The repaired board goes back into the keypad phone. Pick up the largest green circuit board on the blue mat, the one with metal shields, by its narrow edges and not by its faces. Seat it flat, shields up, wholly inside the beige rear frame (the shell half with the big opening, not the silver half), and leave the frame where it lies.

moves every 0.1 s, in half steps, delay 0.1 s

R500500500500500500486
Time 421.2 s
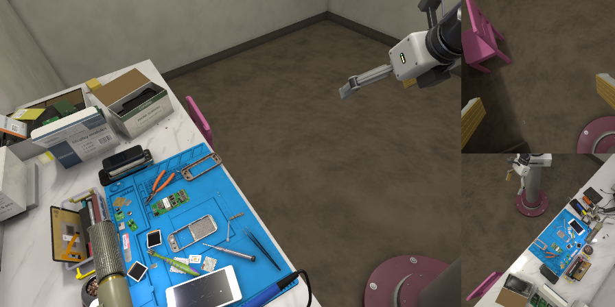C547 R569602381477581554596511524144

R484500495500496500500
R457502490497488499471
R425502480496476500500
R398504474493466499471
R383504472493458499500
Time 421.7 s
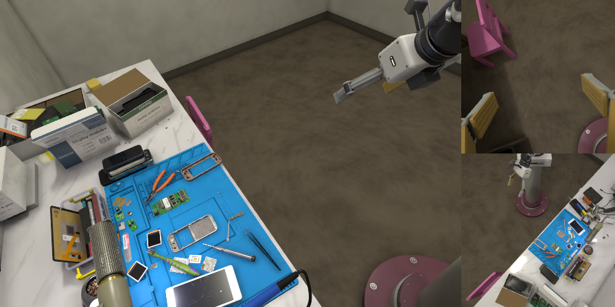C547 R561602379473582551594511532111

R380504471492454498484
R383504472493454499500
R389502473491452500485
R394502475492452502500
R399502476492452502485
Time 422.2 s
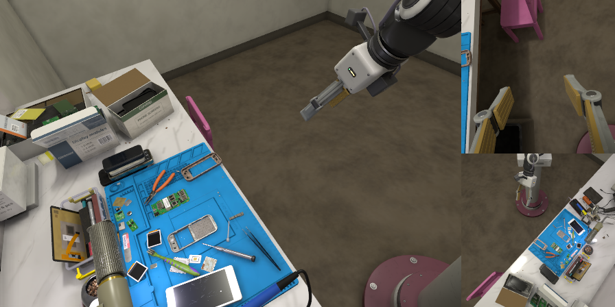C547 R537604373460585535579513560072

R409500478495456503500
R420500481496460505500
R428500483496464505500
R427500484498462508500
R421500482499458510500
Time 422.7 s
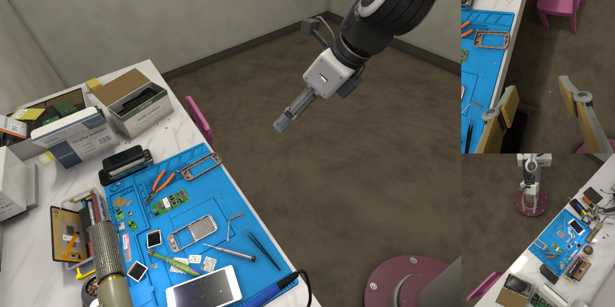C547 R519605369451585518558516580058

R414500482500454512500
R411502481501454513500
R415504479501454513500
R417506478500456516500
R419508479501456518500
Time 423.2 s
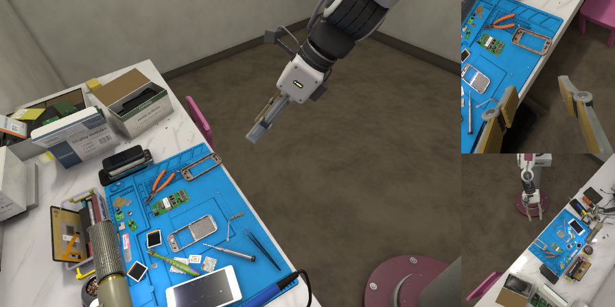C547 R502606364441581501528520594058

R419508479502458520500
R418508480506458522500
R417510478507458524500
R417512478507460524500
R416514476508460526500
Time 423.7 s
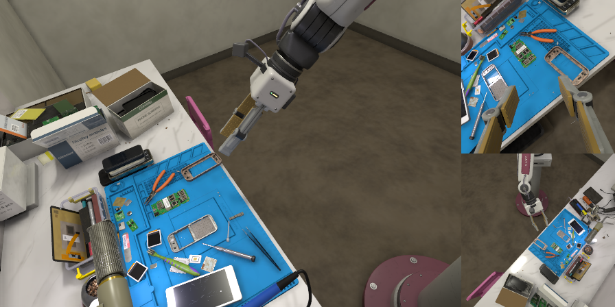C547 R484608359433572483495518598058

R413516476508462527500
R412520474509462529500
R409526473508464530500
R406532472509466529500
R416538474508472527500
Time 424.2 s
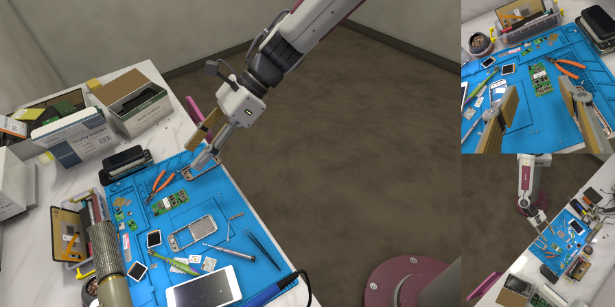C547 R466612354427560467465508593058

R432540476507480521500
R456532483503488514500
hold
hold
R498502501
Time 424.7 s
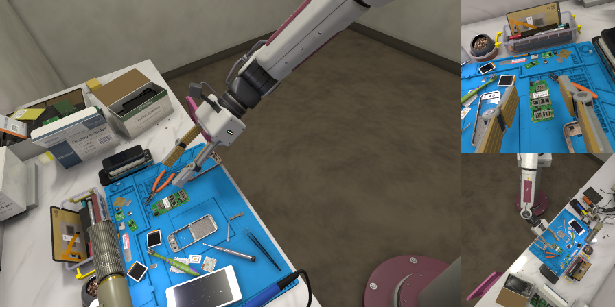C547 R455618350425553460453500588058

hold
hold
hold
R502526495500500500493
R505552488
R504576486
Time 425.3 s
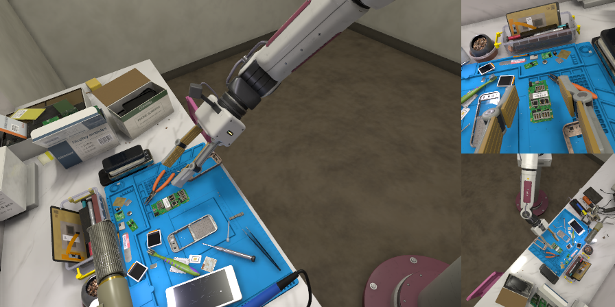C547 R455619350425552460453500588058

R504578491500502500500
R503568496
R501552497
R500534500
R502522499
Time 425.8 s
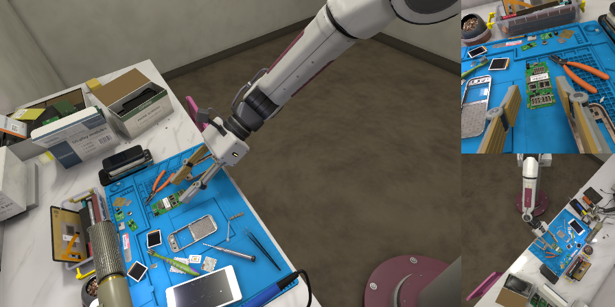C547 R455633348425552461454500589051

R500510500
hold
hold
R500504500500500500490
R500504500500500500490
R500504500500500500490
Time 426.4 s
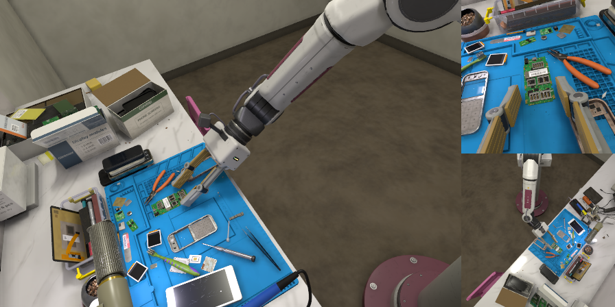C547 R455635348424552461454500589051

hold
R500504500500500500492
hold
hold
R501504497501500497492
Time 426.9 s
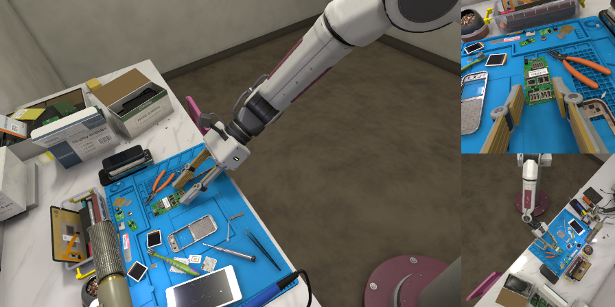C547 R455635348424552461454500589041

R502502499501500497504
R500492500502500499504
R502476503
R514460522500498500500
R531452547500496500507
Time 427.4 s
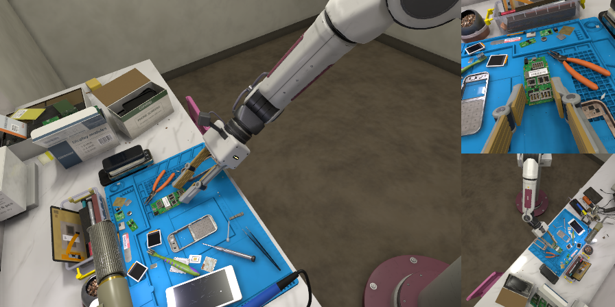C547 R455634348424552461454500589037

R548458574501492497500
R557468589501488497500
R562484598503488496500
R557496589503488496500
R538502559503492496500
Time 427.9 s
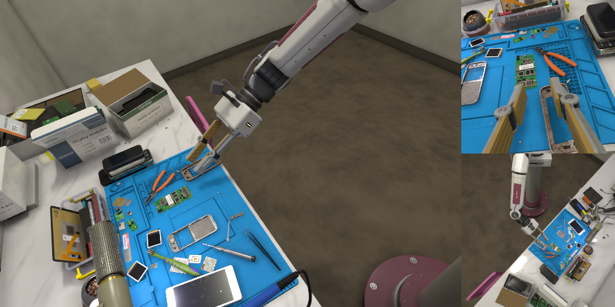C547 R466626365428554457449499586035

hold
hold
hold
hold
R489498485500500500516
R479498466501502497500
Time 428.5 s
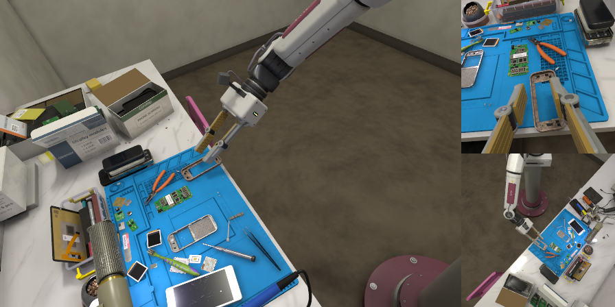C547 R469627370430555456446499584035

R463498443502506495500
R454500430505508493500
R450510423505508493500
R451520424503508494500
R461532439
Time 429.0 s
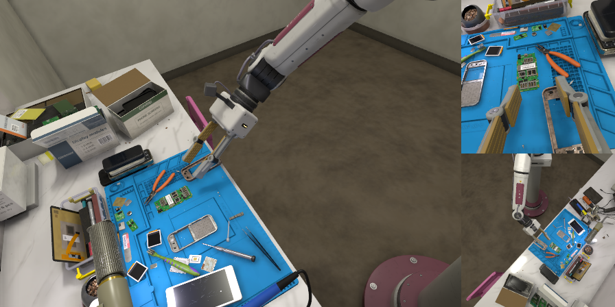C547 R462627359430558459449500586051

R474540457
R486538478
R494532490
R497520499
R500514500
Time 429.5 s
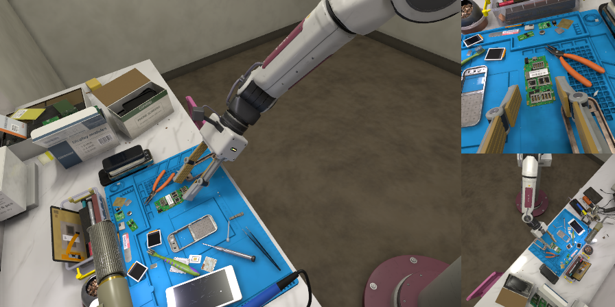C547 R456634350430560461451500587051

R500508500
hold
hold
R500504500502500499490
R500504500502500499490
R500504500502500499490
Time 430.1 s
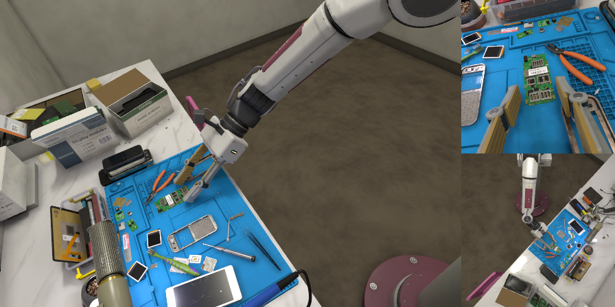C547 R456635350430560461451500587051

hold
R500506500500500500494
hold
R500504500500500500492
hold
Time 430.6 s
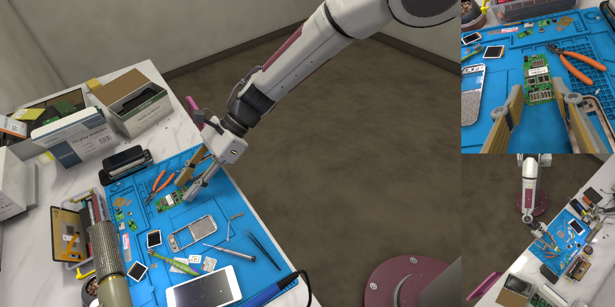C547 R456635350430560461451500587041

hold
R500504500502500499504
R501502502
R501496502
R502486503
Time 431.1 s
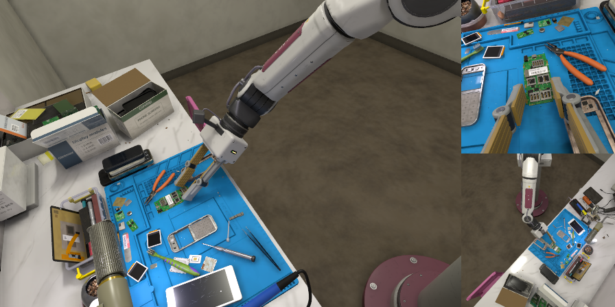C547 R456635350430560461451500587038

R504472507
R514462520
R527458540500498500500
R540462563502494499500
R549472576503492496500
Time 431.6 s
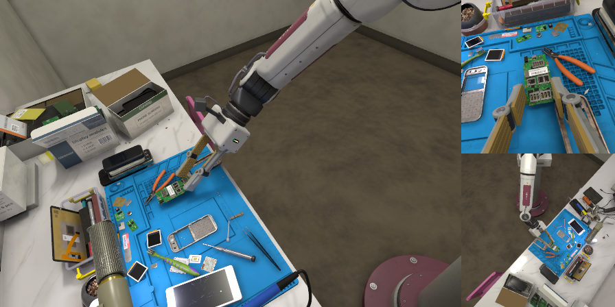C547 R459629355430560461451499587038

R553484582503490496500
R552496581502492495500
R545506571502494495500
R535514554
R522516536
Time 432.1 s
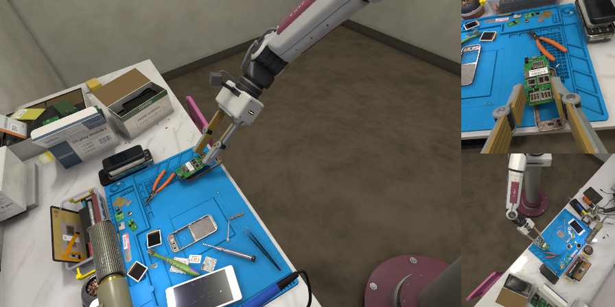C547 R469627371434563458446500584037

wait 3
R500500500
hold
R500500500
R500506500498500501500
R502514499495500503500
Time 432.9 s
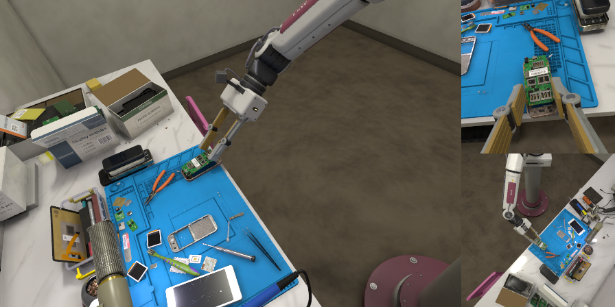C547 R471629374435563458446500584037

R502520499
R500520500
R500516500
R500512500
R500508500
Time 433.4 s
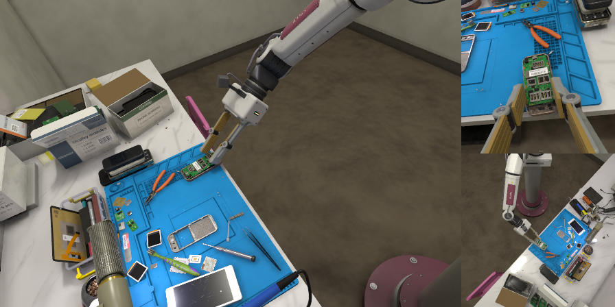C547 R471632374434562457446501584037

hold
hold
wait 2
R501500502500500500511
hold
hold
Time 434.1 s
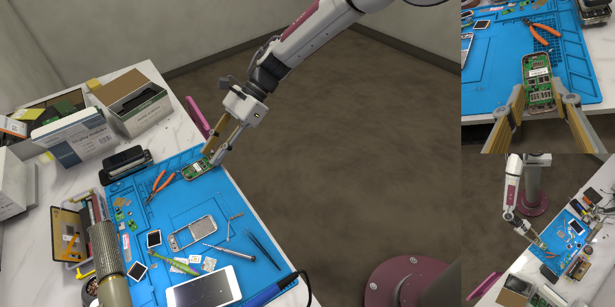C547 R471633374434562457446501584037

hold
R500498500
R500486500
R500472500500500500512
R504450503
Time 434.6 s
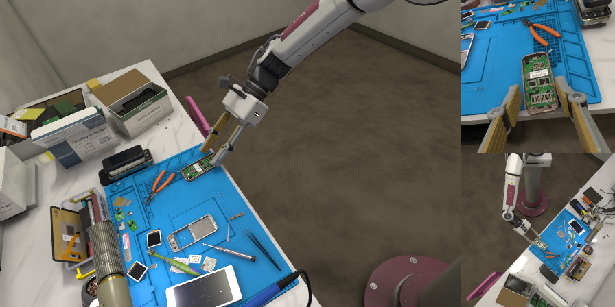C547 R472632374434562457446501584053

R507432505500500500513
R515416510
R521414513500500500507
R524422514
R524440514
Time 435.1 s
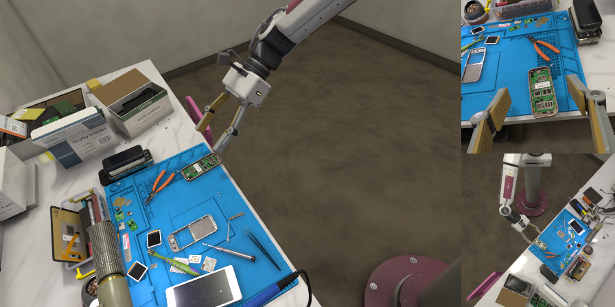C547 R474617376434561457446500584080

R517462509
hold
hold
hold
hold
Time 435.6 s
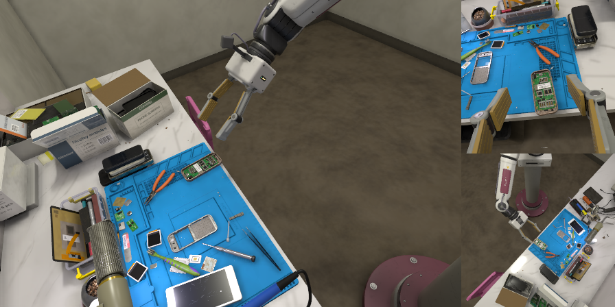C547 R477610377434562457446501584080

hold
hold
hold
hold
hold
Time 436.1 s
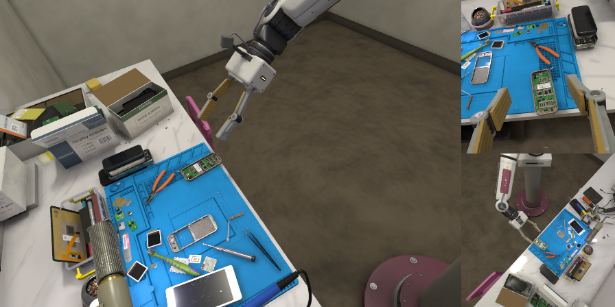C547 R477610377434562457446501584080

hold
hold
hold
hold
hold
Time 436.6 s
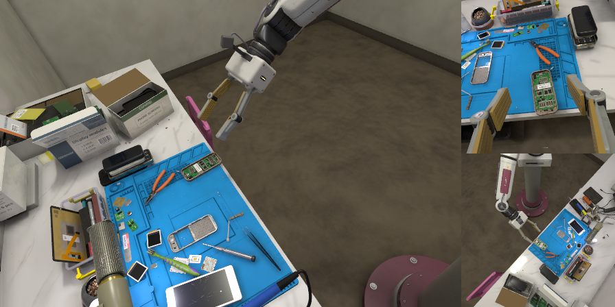C547 R477610377434562457446501584080

done
